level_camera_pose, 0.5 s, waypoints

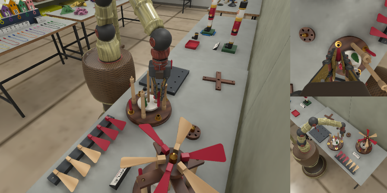R 51 540 620, 0 100 1, -100 0 10, 12. Base. Camera 726, -2 66 75, 100 3 0
R513635405500600501400500510012 B500500500

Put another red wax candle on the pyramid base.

R513649405500600500400500510000
